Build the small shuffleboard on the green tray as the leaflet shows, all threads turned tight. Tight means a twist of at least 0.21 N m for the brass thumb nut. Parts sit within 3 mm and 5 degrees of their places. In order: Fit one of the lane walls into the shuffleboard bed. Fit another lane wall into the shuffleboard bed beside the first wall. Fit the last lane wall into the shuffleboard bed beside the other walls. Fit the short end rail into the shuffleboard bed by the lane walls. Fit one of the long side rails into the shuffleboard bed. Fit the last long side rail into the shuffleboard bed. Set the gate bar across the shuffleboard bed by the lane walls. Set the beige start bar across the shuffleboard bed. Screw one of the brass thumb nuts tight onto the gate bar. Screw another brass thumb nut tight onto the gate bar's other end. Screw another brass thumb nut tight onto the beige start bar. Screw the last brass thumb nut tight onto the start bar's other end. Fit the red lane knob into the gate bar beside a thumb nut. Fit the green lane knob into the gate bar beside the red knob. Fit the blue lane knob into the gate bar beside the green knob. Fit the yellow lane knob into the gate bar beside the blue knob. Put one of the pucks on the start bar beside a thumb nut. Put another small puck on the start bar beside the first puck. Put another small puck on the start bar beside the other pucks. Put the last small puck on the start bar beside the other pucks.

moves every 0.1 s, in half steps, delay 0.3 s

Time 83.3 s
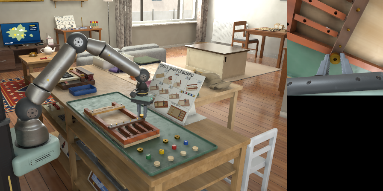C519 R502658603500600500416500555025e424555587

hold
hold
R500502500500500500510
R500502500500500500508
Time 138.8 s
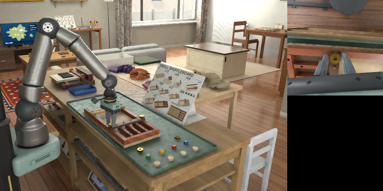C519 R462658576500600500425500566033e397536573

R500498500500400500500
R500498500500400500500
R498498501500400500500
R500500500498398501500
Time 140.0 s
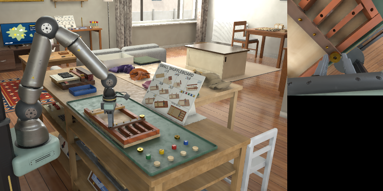C519 R462657576501600500507500400033e399534563

R500500500500398500500
R500500500500398500500
R500500500500400500500
R500500500500400500500
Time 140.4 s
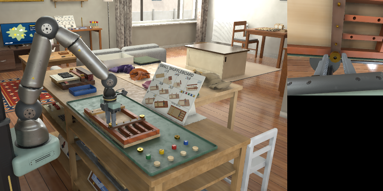C519 R462657576500600500575500434033e400534561

R500500500500398500500
R500502500500398500500
R500502500500400500500
R500502500500400500500
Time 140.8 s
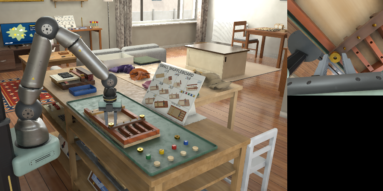C519 R462657576500600500600500507033e400534559

R500502500500400500500
R500502500500398500500
R499502498500398500500
R500502500500420500500
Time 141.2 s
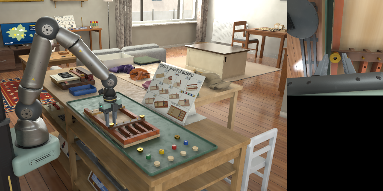C519 R462657576500600500566500575033e401535557

R500502500500460500500
hold
hold
R500500500500502500467
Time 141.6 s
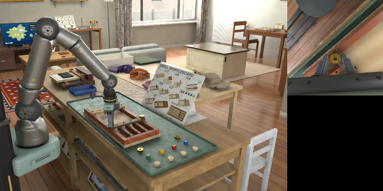C519 R462658576500600500499500600033e402535555

hold
R500500500
hold
R500500500500504500500
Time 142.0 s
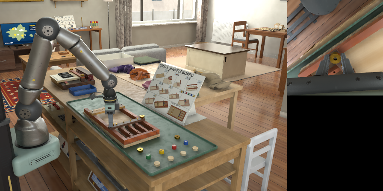C519 R462658576500600500495500600025e402535554

R500500500500540500500
R500500500500582500500
R500500500502600499500
R500500500502604499500
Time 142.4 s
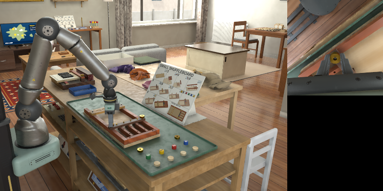C519 R462658576500600500501500600025e402535554

R500500500500604500500
R500500500500604500500
R500500500500604500500
R500500500500604500500
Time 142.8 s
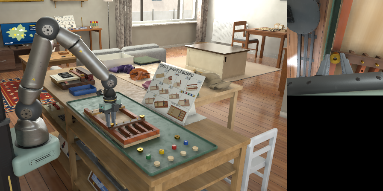C519 R462658576500600500570500572025e402535557

R500500500500604500500
R499500498500604500500
R499500498500604500500
R499500498500604500500
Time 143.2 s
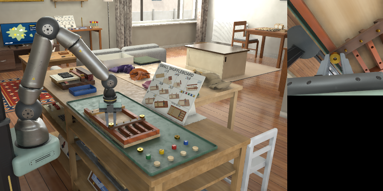C519 R462658576500600500600500499025e401535559

R499500498500604500500
R499500498502604499500
R499500498502604499500
R497500500500604500500
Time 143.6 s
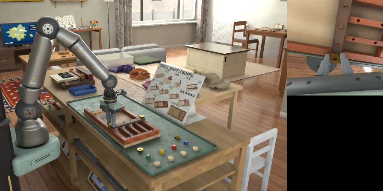C519 R462658576500600500568500427025e400535562

R497500500500604500500
R497500500500604500500
R498500501501604502500
R498500501501604502500
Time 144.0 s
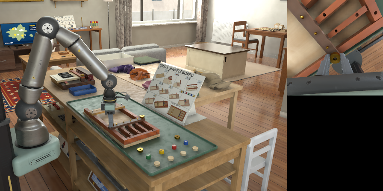C519 R462658576501600500494500400025e399535564

R498500501500604500500
R498500501500604500500
R498500501502604499500
R498500501502604499500
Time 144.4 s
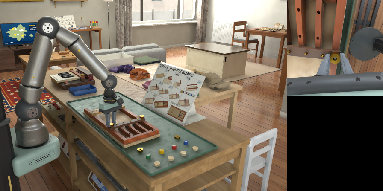C519 R462658576500600500424500435025e399535567

R498500501502604499500
R498500501500604500500
R500500500500604500500
R500500500502606499500
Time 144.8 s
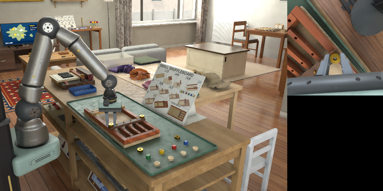C519 R462658576500600500401500511025e398536571

R500500500502604499500
R500500500500604500500
R500502500500604500500e494512542
R500502500500600500500e489524573
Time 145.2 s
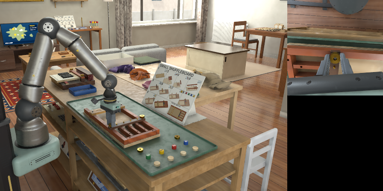C519 R462658576500600500439500579025e397537576

R500500500500566500500
R500500500500526500500e496512528
R500500500500508500500
hold
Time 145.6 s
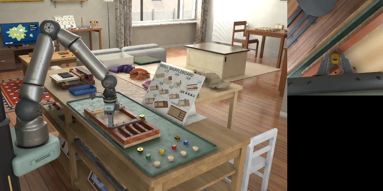C519 R462658576500600500507500600026e395539586

R500500500500502500511
hold
hold
hold
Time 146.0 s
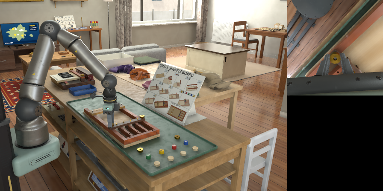C519 R462658576500600500513500599026e394541589

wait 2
R502472499498496501500
R505446494498484501500e473488490
R517458480500452500500e491494494
R531480467500420500507e520496480
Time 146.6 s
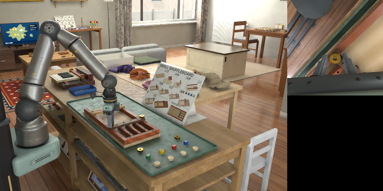C519 R462658576500600500514500599037e394541589

R536492461500406500500
R536496461500404500500
R536500461500404500500
R534500462500404500500
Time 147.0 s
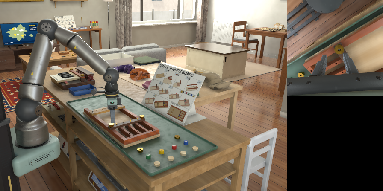C519 R466650572500600500478500598044e393539586

R536498461500404500500
R534500462500404500500
R534500462500404500500
R536500461500404500500
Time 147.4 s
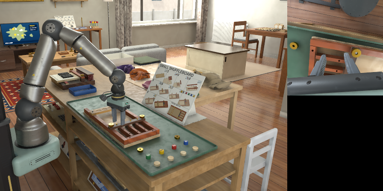C519 R474649563500600500418500557044e401539578

R536500461500404500500
R534500462502404499500
R534500462502402499500
R536500461499404498500
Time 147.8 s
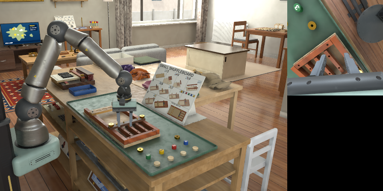C519 R482649555500600500401500486044e409540572

R536504461499404498500
R534510462500404500500
R534524462500406500500
R532540466500412500500
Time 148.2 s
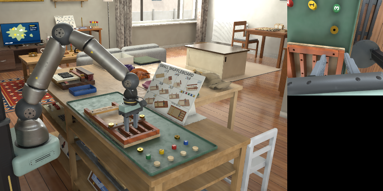C519 R490649546500600500437500422044e416542565

R524552475500436500500
R512554486499466498500
R504534495499486498500
hold
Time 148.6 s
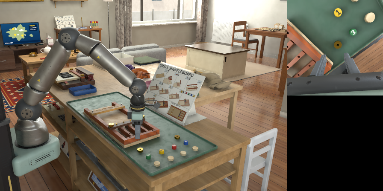C519 R498655538500600500504500400044e425546558

R500500500
hold
R500504500
R500524500
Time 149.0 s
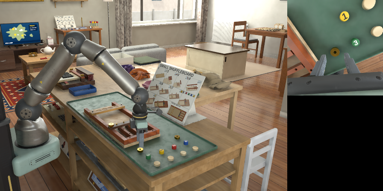C519 R500662536500600500520500402044e430549556

R501546502
R501546502
R500532500
R499516498
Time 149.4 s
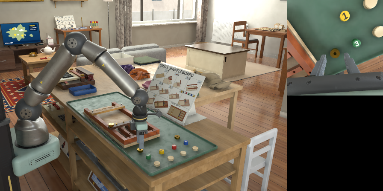C519 R500666536500600500520500402044e431550556

R500506500
hold
R500498500500500500460
R500498500500500500460
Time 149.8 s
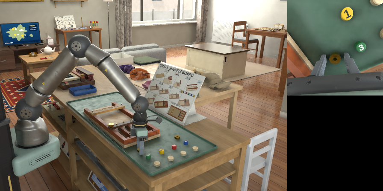C519 R500672536500600500520500402044e434553556

R500500500500500500460
R500500500500500500490
R500500500500500500490
R500500500500500500490
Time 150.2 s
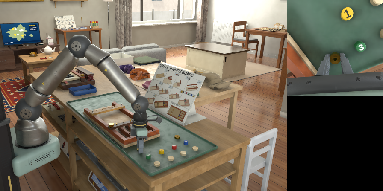C519 R500672537500600500520500402025e434553556

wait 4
R500468503500498500500
R498434504500494500500
R489414513500482500500
R481410524500466500500
R466416542500442500500
R455434558498422501500
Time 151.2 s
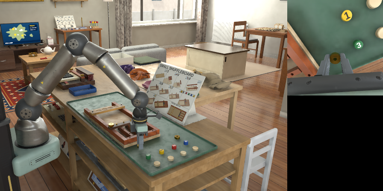C519 R500665537501600500522500403025e430550556

R448460568500410503500
R445478570501404502500
R445492570500404500500
R445498573500402500500
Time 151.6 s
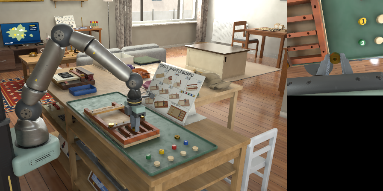C519 R492647546501600500561499421025e416540555

R446500572500402500500
R445500570501404502500
R445500570501404502500
R445500570500402500500
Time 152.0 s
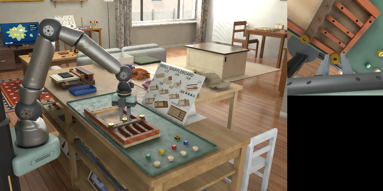C519 R480644562501600500599499484025e404535555

R445500570500402500500
R445500570500402500500
R446500572500402500500
R445498573500402500500
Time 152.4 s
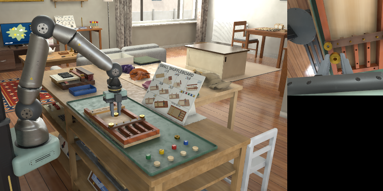C519 R467644577500600500583500557025e396533556

R445500570501404502500
R445500570501404502500
R445500570500402500500
R447500566500408500500
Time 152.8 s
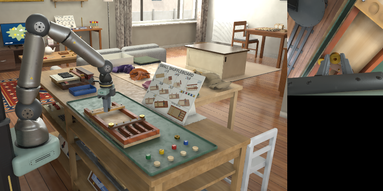C519 R454644593500600500520500598025e391532558

R463500547501436502500
R480502527501464502500e515502494
R489502516500476500500e526504481
R491502514500478500500e528504477
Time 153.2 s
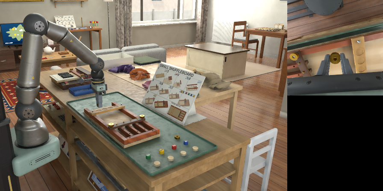C519 R442644608500600500449501586025e388531560

R486500518500478500500e526506481
R486500518500478500500e527506483
R487500517501478502500e528506484
R487500517501478502500e528508484
